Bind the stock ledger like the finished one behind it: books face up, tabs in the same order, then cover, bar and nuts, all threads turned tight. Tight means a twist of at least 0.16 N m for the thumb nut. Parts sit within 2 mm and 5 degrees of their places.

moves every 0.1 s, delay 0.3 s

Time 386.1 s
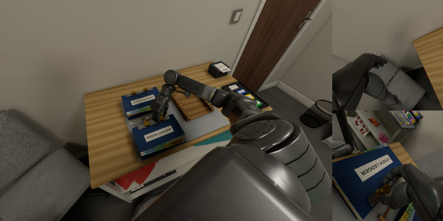C551 R495646361500600500441500419028t515525624i525568625m506567625r490543556l478542551e567596337 L385557312500600500562500421096t515512623i521394624m504394625r487393622l472396602e378554233 E462550

R501500499501527499500t500503499i499498499m500498499
R502500499500548500500t501511497i499494498m500494498r500501498l500501498
R502499499500559500500t503518494i498491497m499491497r500500497l501500497
R502499499500562500500t504521493i498489497m499490497r500500497l501500497e555495480
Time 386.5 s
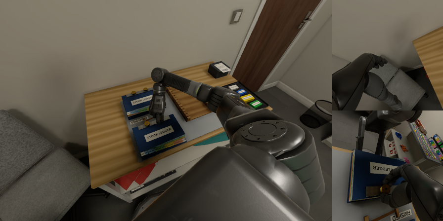C551 R495646361500600500481500402023t515528625i524565626m507567625r490540566l479539559e559594341 L386557312500600500562500421096t515512623i521394624m504394625r487393622l472396602e378554233 E462550

R501499499500562500500t505523492i498488496m499489496r500500497l501500497
R501498499501561501500t505523492i498487496r500500497
R501499499501557501500t505522492r500500497l500500498e538491480
R500498499501554501500t504520493i498487496m500491496r500501497l500500498e526506476
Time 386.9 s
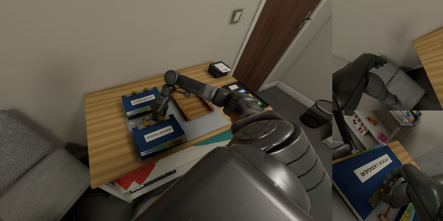C551 R495646361501600500417501444019t513531623i524565625m506565624r490540563l479539556e578593334 L385557312500600500562500421096t515512623i521394624m504394625r487393622l472396602e378554233 E462550

R499498499500553501500t504518494i498488496m500491497l500501498e510532467
R500498499501555501500t503516494m500492497r500501498l500501498e495552458
R501498499501558500500t503516495i499490497r500501498e482557457
R501498500501560500500m500494498l500501499
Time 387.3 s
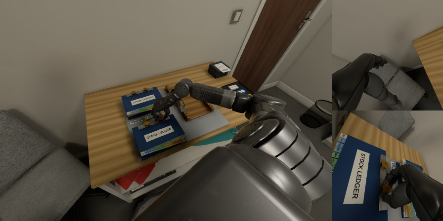C551 R495646361501600500400501507019t514531623i524565625m505564624r490540559l479539554e588592328 L385557312500600500562500421096t515512623i521394624m504394625r487393622l472396602e378554233 E462550

R501498500501561499500r500501499l500501499
R501498500501562499500r499501499l500501499
R500498500501562499500t501515495r499501499
R500498500501562500500t500512496i498491497m500496498
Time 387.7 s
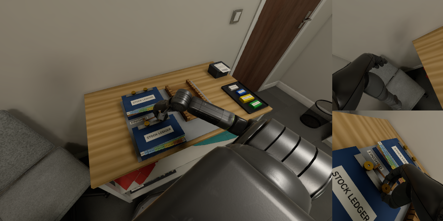C551 R495646361500600499433501574019t515530624i524565625m506564624r490541557l479541552e583612313 L385557312500600500562500421096t515512623i521394624m504394625r487393622l472396602e378554233 E462550

R501498500501549499500t500511497i498493498m500497499r500501499
R501498499500527499500t501513496i498492498m500496499
Rt502512497i499493498m500497499
R502498500500501500500m500496498
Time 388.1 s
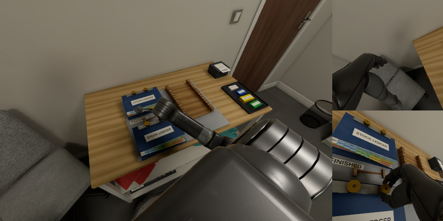C550 R495646361499600500520500598019t515529624i524564625m506563624r490542556l478542551e554628303 L385557312500600500562500421096t515512623i521394624m504394625r487393622l472396602e378554233 E462550

Rt502513496i499492498
Rt501511497i499494498
R500498499500497500500t500504499i499498500m500499500
R500499499500491500500t500499500i500501500m500501500
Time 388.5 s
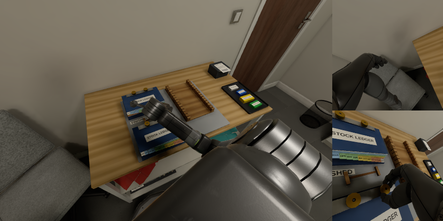C551 R495646361500600500534500594020t515529624i524564625m506563624r490543556l478542551e552628303 L385557312500600500562500421096t515512623i521394624m504394625r487393622l472396602e378554233 E462550

R500499499500472500500t500499500i500501500m500502500e533491506
R501499499500452500500t500498500i500502500m500502500
R501499499500440500500
R501499499500439501500m500501500
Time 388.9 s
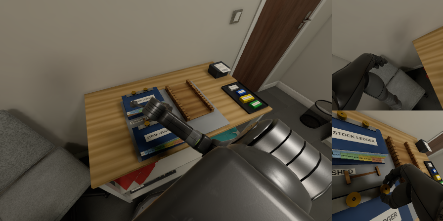C551 R495646361500600500526500597022t515528624i524566626m506565624r490543556l478542551e556627304 L385557312500600500562500421096t515512623i521394624m504394625r487393622l472396602e378554233 E462550

R500499499500438501500
R500499499500439501500r500498502l500499502
R500498500500440501500t500499500m500501500r500498504l500499504
R499498500499442501500r500499504e518452537
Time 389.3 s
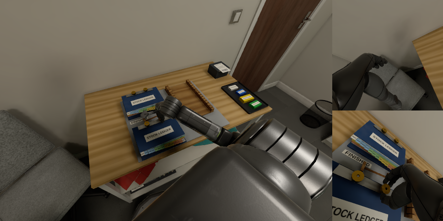C550 R495646361501600500460501592025t515527624i524568626m506566625r490543556l478542551e574619309 L385557312500600500562500421096t515512623i521394624m504394625r487393622l472396602e378555233 E462550

R500498500499445501500r500500503l501499502e505455538
R501498501499448501500m501500501r500500503l501499503
R501498501499448501500r500501503l501498503
R499499499499443501500r500500503
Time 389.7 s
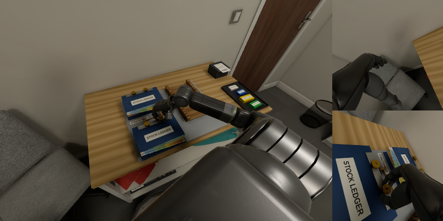C551 R495646360502600500406501534026t515526624i524568626m506568625r490541559l478541554e587601321 L385557312500600500562500421096t515512623i521394624m504394625r487393622l472396602e378555233 E462550

R498498499500440501500l500500502
R499498499500438501500m500501500r500500502
R499498499500439500500r500500502
R499498498500439500500l500500501
